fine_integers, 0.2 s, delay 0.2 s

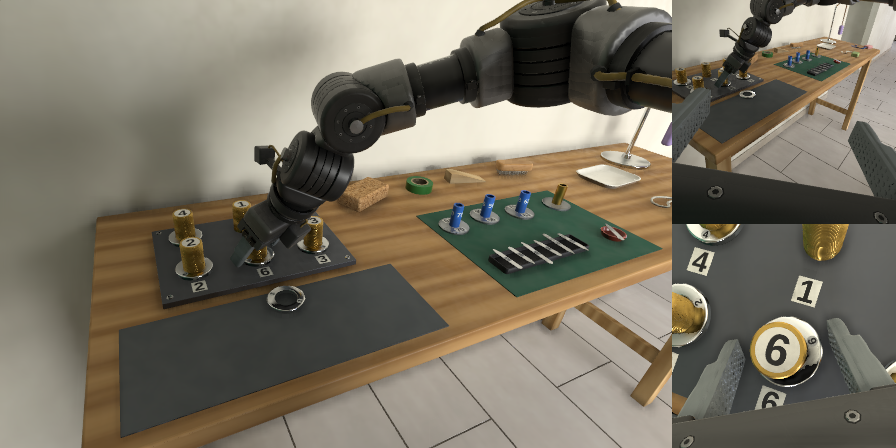R 651 -494 25, 53 -15 -83, -27 -96 0, 67. L 547 79 242, -17 -98 -7, -98 18 -12, 110. Camera 369 -23 394, 26 -82 -51, -94 -34 6
65065,-49356,2534,29064,-3980,8801,6664,54652,7929,24165,10620,-14192,11362,11000

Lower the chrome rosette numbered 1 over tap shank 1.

63013,-48191,4330,29029,-4096,8783,6664,54633,7938,24184,10619,-14193,11364,11000
